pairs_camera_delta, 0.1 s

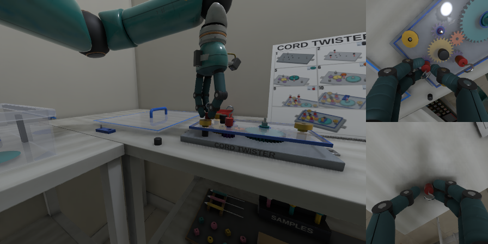R 566 68 72, 1 98 20, 90 -10 43, 22, tips 0 -20 146, 12 19 146, -12 19 146. L 63 -26 322, -2 98 20, 35 19 -92, 8, tips 0 14 145, 12 -12 147, -12 -10 147. Base. Head 28 12. Camera 102, 0 -98 -21

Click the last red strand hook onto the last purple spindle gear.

R: position x=+0 y=+0 z=+0 rotation rx=+0.1 ry=+0.0 rz=+0.0 grip=-1 thumb thumb_x=+0 thumb_y=+0 thumb_z=+0 index index_x=+0 index_y=+0 index_z=+0 middle middle_x=+0 middle_y=+0 middle_z=+0 | L: position x=+0 y=-4 z=-1 rotation rx=+0.1 ry=+0.0 rz=+0.0 grip=-5 thumb thumb_x=+0 thumb_y=-3 thumb_z=-1 index index_x=+0 index_y=+1 index_z=+0 middle middle_x=+0 middle_y=+1 middle_z=-1 | base forward=+0 left=+0 turn_left=+0.0
